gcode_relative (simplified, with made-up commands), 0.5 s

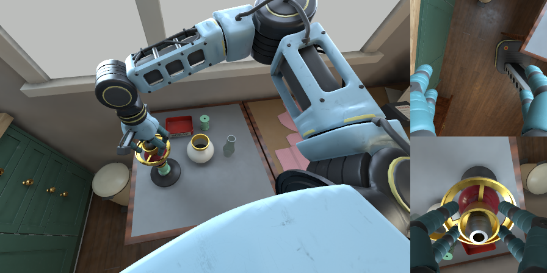R 403 -3 220, 0 0 -100, 60 80 0, 48, tips 19 -32 131, 19 32 131, -19 32 131, -19 -32 131. L 299 458 461, 0 0 -100, 0 -100 0, 112, tips 19 66 131, 19 -66 131, -19 -66 131, -19 66 131. Base. Head -28 56. Camera 115 -32 626, 49 -27 -83, -47 -88 0

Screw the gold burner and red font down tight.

T1 G91 G1 X-0.5 Y-0.3 Z0.7 A0.1 B0.1 C59.1 S48.3
